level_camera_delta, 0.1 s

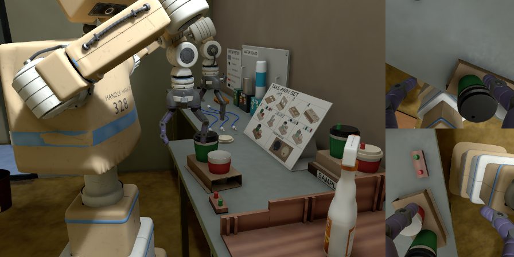R -30 298 838, 0 100 1, -100 0 -2, 88, tips 0 -53 146, 0 52 146. L 59 307 1140, -1 100 0, 72 0 -70, 94, tips 0 56 146, 0 -55 147. Base. Camera 487, -1 30 95, 100 2 0

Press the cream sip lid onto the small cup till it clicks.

R501500501500500500501t500500500i500500500 L501501501500500500501t500500500i500500500 B472476437
